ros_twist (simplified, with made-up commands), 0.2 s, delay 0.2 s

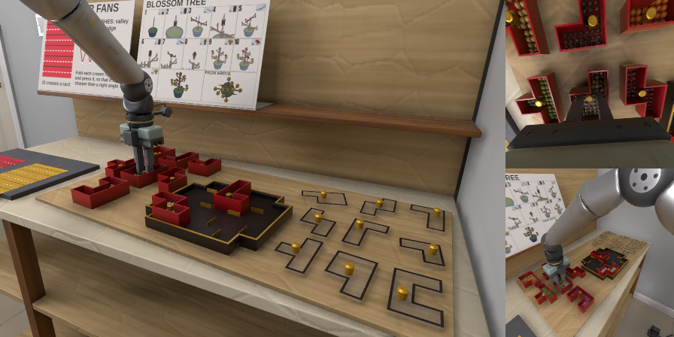R 648 57 42, 0 0 -100, -11 -99 0, 24. Base. Camera -8 -549 346, 86 38 -33, 41 -91 1

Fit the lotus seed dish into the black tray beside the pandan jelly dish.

twist: {linear: {x: 0.000, y: 0.000, z: -0.003}, angular: {x: 0.00, y: 0.00, z: 0.00}}
gripper: {position: 0.000}
cmd_vel: {linear: {x: 0.000, y: 0.000}, angular: {z: 0.00}}
